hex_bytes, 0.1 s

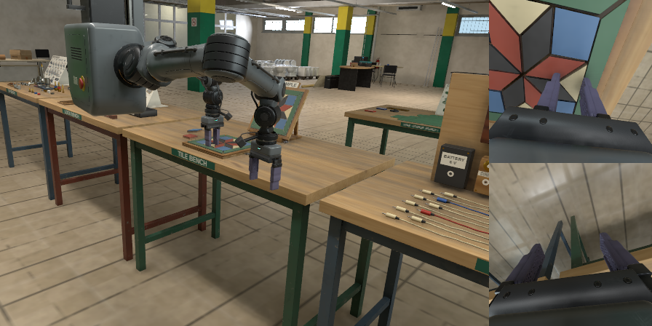R 79 405 1118, 0 100 0, -59 0 81, 94. L -126 427 1647, 0 100 0, -70 0 -72, 35. Base. Camera 460, 1 30 95, 100 -5 0

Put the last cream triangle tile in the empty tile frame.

8008008008008008000008008008007F67FE7F77C4800800800
